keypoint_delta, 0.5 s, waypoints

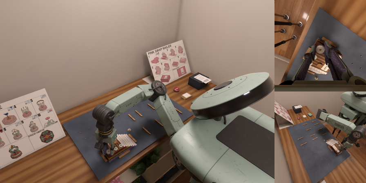R -136 781 561, 0 100 0, -94 0 35, 24. Base. Camera 1685, 0 60 80, 100 -1 0

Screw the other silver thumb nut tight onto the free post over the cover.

R500500500472500499528500500 B500500500
